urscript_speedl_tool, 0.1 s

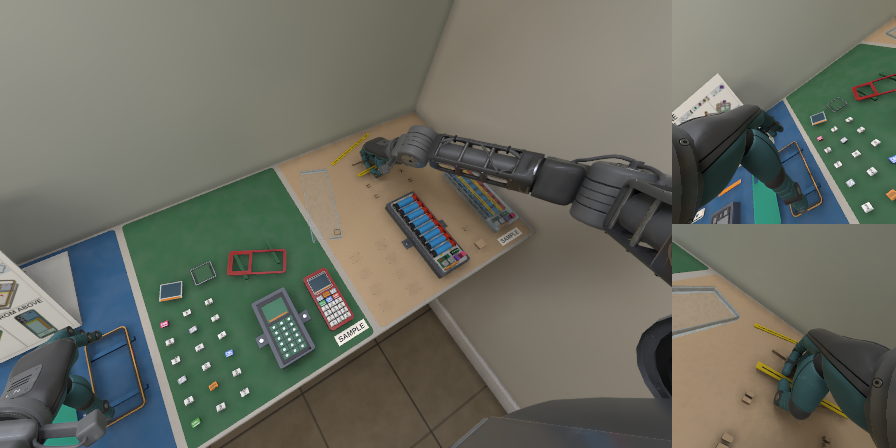R 146 676 566, -2 100 3, -51 -4 86, 0, tips 18 34 106, 19 55 108, 6 43 68, -10 41 60. L -319 519 24, -1 100 0, 51 0 -86, 96, tips 15 12 123, 21 -106 124, 4 -106 125, -13 -107 122. Base. Camera 1499, 6 87 49, 100 -7 0

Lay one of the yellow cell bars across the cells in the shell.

speedl(in_tool([0.002, -0.014, -0.070, 0.00, -0.01, 0.30]), a=5) # right
rq_move(255) # right
set_thumb([0.000, 0.000, 0.000]) # right
set_index([0.000, 0.000, 0.000]) # right
set_middle([0.000, 0.000, 0.000]) # right
set_ring([0.000, 0.000, 0.000]) # right
speedl(in_tool([0.000, 0.000, 0.000, 0.00, 0.00, 0.00]), a=5) # left
rq_move(0) # left
set_thumb([0.000, 0.000, 0.000]) # left
set_index([0.000, 0.000, 0.000]) # left
set_middle([0.000, 0.000, 0.000]) # left
set_ring([0.000, 0.000, 0.000]) # left
set_base([0.000, 0.000, 0.00])
